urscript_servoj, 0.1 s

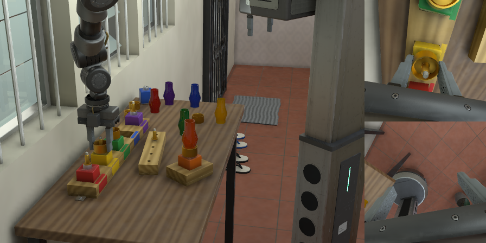R joints 91 46 -111 96 -70 -1 139, 515 -366 1058, 0 0 -100, 0 -100 0, 110. L joints 66 74 -122 95 -35 -10 -128, 303 561 883, 0 -1 -100, -83 -56 1, 43. Torso joints 943. Base. Camera -908 1288 1511, 70 -61 -37, -65 -76 -1
servoj([1.5885, 0.8110, -1.9291, 1.6768, -1.2261, -0.0230, 2.4304]) # right
rq_move(0) # right
servoj([1.1493, 1.2927, -2.1279, 1.6496, -0.6161, -0.1711, -2.2408]) # left
rq_move(155) # left
set_torso([0.943])
set_base([0.000, 0.000, 0.0000])

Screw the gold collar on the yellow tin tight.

servoj([1.5879, 0.8107, -1.9295, 1.6740, -1.2251, -0.0222, 2.4281]) # right
servoj([1.1720, 1.2857, -2.1600, 1.6523, -0.6097, -0.1721, -2.6665]) # left
rq_move(128) # left
set_base([0.000, 0.000, -0.0002])
